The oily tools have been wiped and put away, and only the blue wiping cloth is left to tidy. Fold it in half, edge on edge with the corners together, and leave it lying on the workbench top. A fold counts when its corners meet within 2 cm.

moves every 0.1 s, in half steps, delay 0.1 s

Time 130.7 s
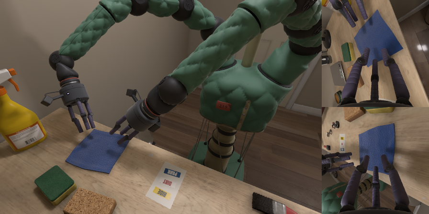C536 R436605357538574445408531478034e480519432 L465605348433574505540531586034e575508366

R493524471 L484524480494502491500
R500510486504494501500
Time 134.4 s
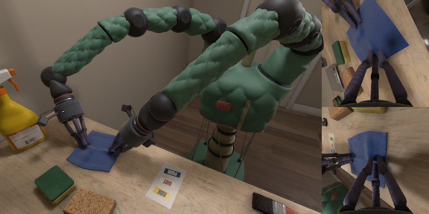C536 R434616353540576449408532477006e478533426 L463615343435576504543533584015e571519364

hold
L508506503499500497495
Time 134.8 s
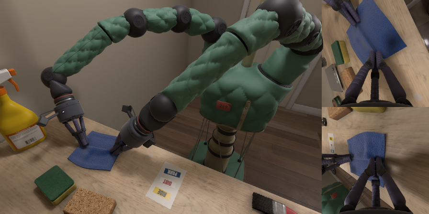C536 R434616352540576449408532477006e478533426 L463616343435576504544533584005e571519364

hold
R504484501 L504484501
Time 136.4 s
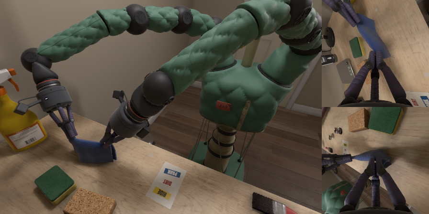C536 R432598345540577450408532476006e480529421 L461598336436577504544532584004e574513364

hold
hold
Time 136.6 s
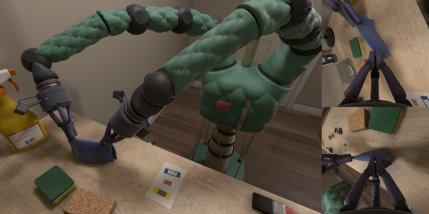C536 R432598345540577450408532476006e480529421 L461598336436577504544532584004e574513364

hold
hold
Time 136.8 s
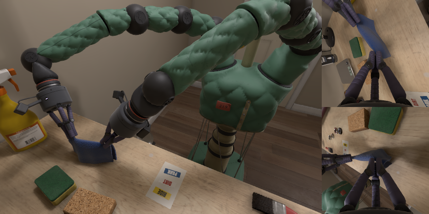C536 R432598345540577450408532476006e480529421 L461598336436577504544532584004e574513364

hold
hold
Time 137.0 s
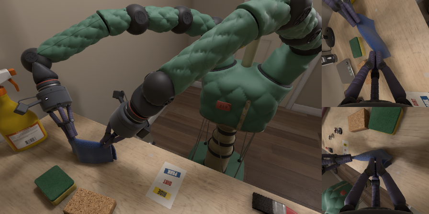C536 R432598345540577450408532476006e480529421 L461598336436577504544532584004e574513364

hold
R507498504493488507500 L502500504490512501500
R509502508487476516500 L504504508480524501500
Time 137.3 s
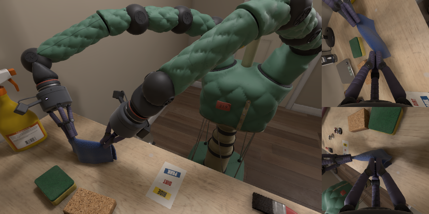C536 R432598345540577450408532476006e480529421 L461598336436577504544532584004e574513364

R511508519483468522500 L508510520472534503500
R515512529482466524500 L512512529470536502500
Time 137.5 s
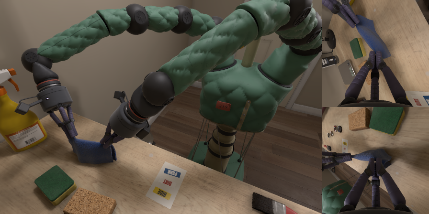C536 R432599345540576450409526467006e480528422 L461598336436577504550538578004e573513364

R520518542482466524500 L516516541470536502500
R520520549482466524500 L519520548470534502500
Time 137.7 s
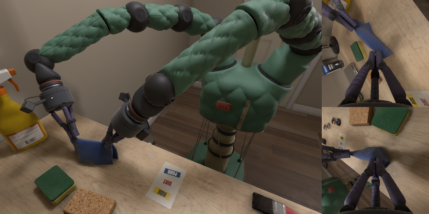C536 R433600348540577450411518457006e480525425 L461600339436577504558545568004e574511365

R521526555484470521500 L521526555475530502500
R520530556487476516500 L520530556482522502500
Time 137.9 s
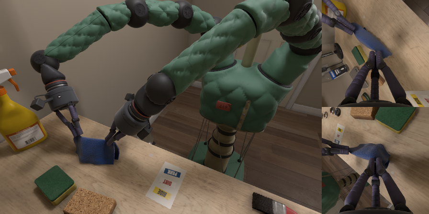C536 R435602352540577449415509448006e480522428 L463602343436577504564551558004e574510366

R521534555 L520532554490514501500
R519536551 L519538551
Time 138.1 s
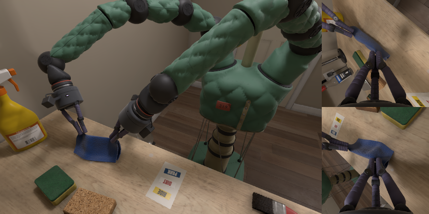C536 R436605357540576449419503441005e480520431 L464605348436577504567554551004e574509367

R516536544 L518536543
R512534539 L516536537
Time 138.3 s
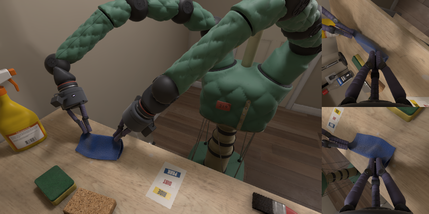C536 R438609361540576449420502441005e479519433 L466608352436577504568554549004e573509368

R511528534 L515528532
R512520529 L514522530
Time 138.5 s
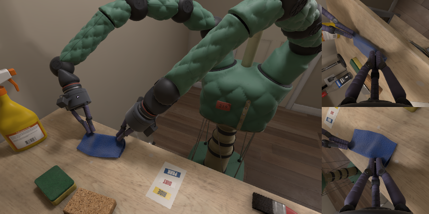C536 R438612364540576449420503441005e479520435 L467612355436577504568554549004e572509369

R509512530 L515512529
R510508528 L515510529
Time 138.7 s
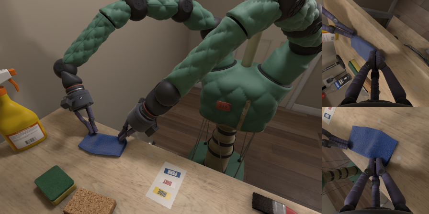C536 R439614366540576449420503441005e479519436 L467614357436577504568554549004e572509369

R507504522 L513504520
hold
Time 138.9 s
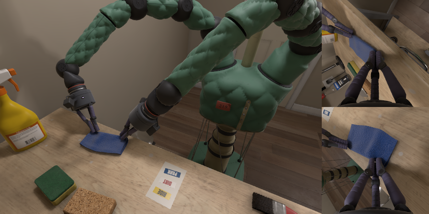C536 R440615369540576449420503441005e479519437 L469615360436577504568554549004e572509370

R502496504
hold
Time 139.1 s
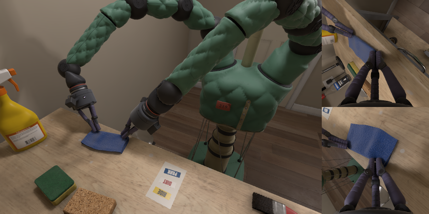C536 R440615370540576449420503441005e479519437 L469615361436577504568554549004e572509370

hold
hold
hold
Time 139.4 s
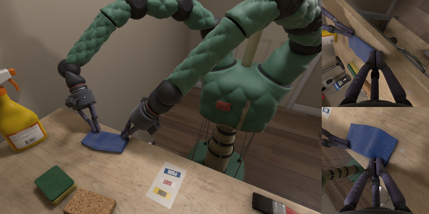C536 R440615370540576449420503441005e479519437 L469615361436577504568554549004e572509370

R502496501 L508498503
hold
hold
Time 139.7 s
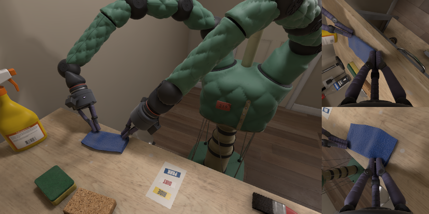C536 R440615370540576449420503441005e479519437 L469615361436577504568554549004e572509370

R502496501
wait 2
R502494501499500502516 L505496503499500502518
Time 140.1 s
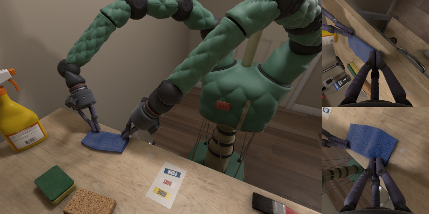C536 R440615370540576449420503441005e479519437 L469615361436577504568554549004e572509370

R502490501 L506492502
R499480504 L509480501
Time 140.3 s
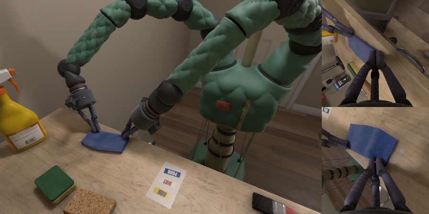C536 R440615370540576449420502441005e479519437 L469615361436576504568555549004e572509370

R496466509500500500500 L516468501500500500500
R492444516505506496500 L523446501506494499500
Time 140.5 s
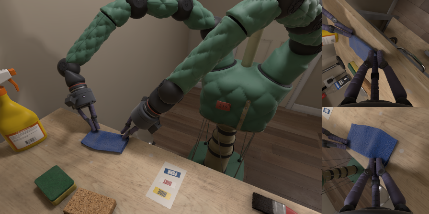C536 R439613370540576449420502441013e479517438 L470613361436576504568555549022e573507370

R489424521508512491500 L531424501510488499500
R485400526512520486500 L538402501517480499500
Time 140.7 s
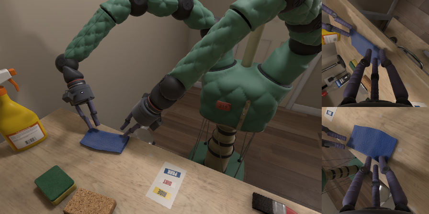C536 R438608372540577450418505443022e480514439 L471607360436577504567553552022e576502371

R481384528514526483500 L540386500523474498500
R480376530515530481500 L540380500525470498500
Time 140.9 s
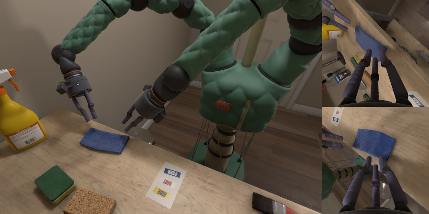C536 R436598374540577449414511449022e481509441 L475598360436576504563550560022e580495371

R482382527516530479500 L539384499525470498500
R487404523514524483500 L532404499521474497500
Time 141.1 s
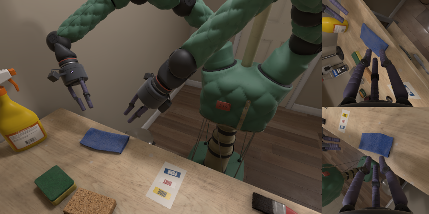C536 R434588377539577449411518458022e483504443 L478588360436576504557544569022e586487372

R492428516509518487500 L524428499516482498500
R496456509 L514458500510490499500
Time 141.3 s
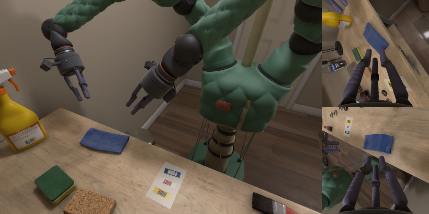C536 R433581378540577450409524465022e483502444 L480581360436577504553540575022e589483374

hold
hold
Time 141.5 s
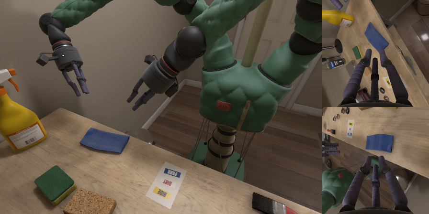C536 R433579379540576449409525467022e484501445 L481579360436577504551539577022e591482374

hold
hold
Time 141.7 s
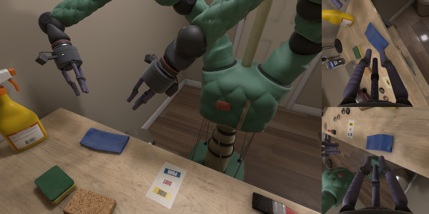C536 R433579379540576449409525466022e484501445 L481579360436577504551538577022e591482374

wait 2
L502496501
L500494500
hold
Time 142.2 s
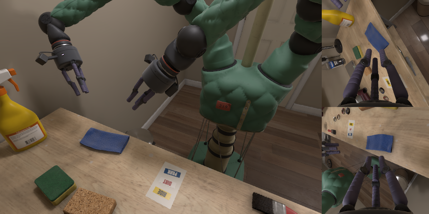C536 R433579379540576449409525466022e484501445 L480579360436577504551538577022e591482374

hold
hold
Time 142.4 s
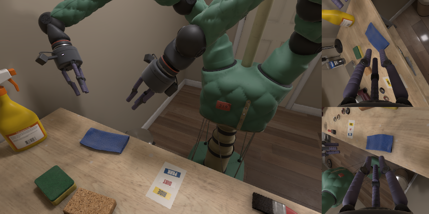C536 R433579379540576449409525466022e484501445 L480578360436577504551538577022e590482374

hold
hold
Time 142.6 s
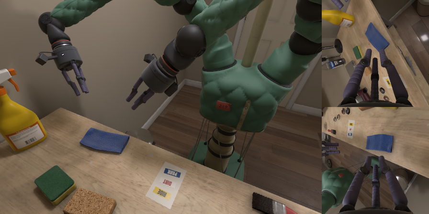C536 R433579379540576449409525466022e484501445 L480578360436577504551538577022e590482374

hold
hold
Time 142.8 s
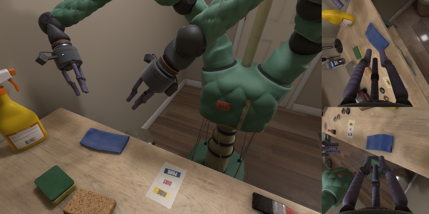C536 R433579379540576449409525466022e484501445 L480578360436577504551538577022e590482374

hold
hold
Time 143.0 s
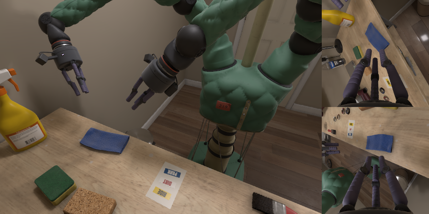C536 R433579379540576449409525466022e484501445 L480578360436577504551538577022e590482374

done
